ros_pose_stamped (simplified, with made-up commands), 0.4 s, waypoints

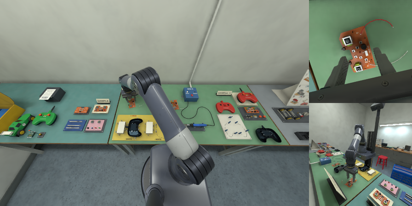R 542 351 38, 0 -1 -100, 25 -97 1, 52. Base. Head 0 54. Camera 14 155 740, 58 0 -81, 0 -100 0
pose: {position: {x: 0.5417, y: 0.3510, z: 0.0383}, orientation: {x: 0.992, y: 0.127, z: -0.002, w: 0.003}}
gripper: {position: 0.0519}
base: {forward: 0.0000, left: 0.0000, turn_left: 0.000}
head: {pan: 0.002, tilt: 0.951}

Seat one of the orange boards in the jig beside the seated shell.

pose: {position: {x: 0.5407, y: 0.3512, z: 0.0122}, orientation: {x: 0.991, y: 0.131, z: -0.003, w: 0.004}}
head: {pan: 0.004, tilt: 0.949}
